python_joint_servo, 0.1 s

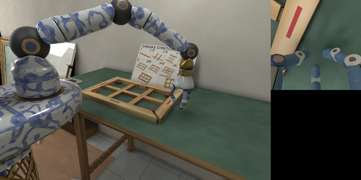R joints 26 65 -32 66 34 59 28, 493 -401 52, -1 1 -100, 2 -100 -1, 28, tips 0 -21 147, 20 12 147, -19 11 147. Torso joints 590. Base. Camera -218 -581 404, 79 49 -38, 54 -84 3
arm.servo_j([0.457, 1.127, -0.560, 1.149, 0.594, 1.033, 0.488])
arm.gripper.move(0.028)
arm.move_thumb(0.000, -0.021, 0.147)
arm.move_index(0.020, 0.012, 0.147)
arm.move_middle(-0.019, 0.011, 0.147)
torso.move(0.590)
base.move(0.000, 0.000, 0.000)

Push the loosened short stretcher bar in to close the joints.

arm.servo_j([0.451, 1.158, -0.561, 1.142, 0.606, 1.009, 0.476])
arm.move_index(0.019, 0.012, 0.147)
arm.move_middle(-0.020, 0.011, 0.147)
